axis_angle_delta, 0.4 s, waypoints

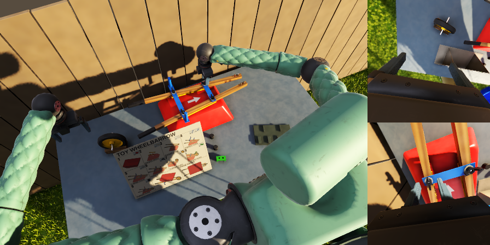R 838 -68 180, 0 0 -100, -100 6 0, 42. L 628 602 403, 0 0 -100, 0 -100 0, 110. Base. Camera -5 283 1303, 49 -11 -87, -35 -93 -8

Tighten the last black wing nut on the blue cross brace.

right position: 0.1 -0.1 0.1; rotation: 0.00 0.01 1.00 53.7
left position: 0.0 0.0 0.0; rotation: 0.67 -0.75 0.00 0.1
base: 0.0 0.0 0.0
